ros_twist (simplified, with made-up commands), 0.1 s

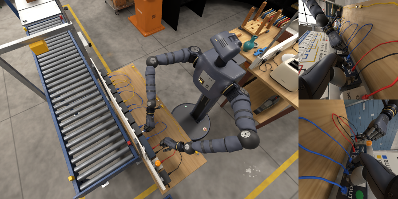R 656 13 91, 65 1 -76, 4 100 4, 4, tips 15 33 124, 16 59 126, 7 44 64, -10 43 57, -21 41 52. L 627 202 138, 63 -3 -77, 2 100 -2, 14, tips 15 -26 125, 15 -67 125, 7 -43 74, -10 -40 66, -21 -39 59. Base. Camera 807 352 1227, -24 -43 -87, -85 52 -2

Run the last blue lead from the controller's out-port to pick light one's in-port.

right_twist: {linear: {x: 0.000, y: 0.000, z: 0.000}, angular: {x: 0.00, y: 0.00, z: 0.00}}
right_gripper: {position: 0.000}
right_thumb: {thumb_x: 0.000, thumb_y: 0.000, thumb_z: 0.000}
right_index: {index_x: 0.000, index_y: 0.000, index_z: 0.000}
right_middle: {middle_x: 0.000, middle_y: 0.000, middle_z: 0.000}
right_ring: {ring_x: 0.000, ring_y: 0.000, ring_z: 0.000}
right_little: {little_x: 0.000, little_y: 0.000, little_z: 0.000}
left_twist: {linear: {x: 0.000, y: 0.000, z: 0.000}, angular: {x: 0.00, y: 0.00, z: 0.00}}
left_gripper: {position: 0.014}
left_thumb: {thumb_x: 0.000, thumb_y: 0.000, thumb_z: 0.000}
left_index: {index_x: 0.000, index_y: 0.000, index_z: 0.000}
left_middle: {middle_x: 0.000, middle_y: 0.000, middle_z: 0.000}
left_ring: {ring_x: 0.000, ring_y: 0.000, ring_z: 0.000}
left_little: {little_x: 0.000, little_y: 0.000, little_z: 0.000}
cmd_vel: {linear: {x: 0.000, y: 0.000}, angular: {z: 0.00}}
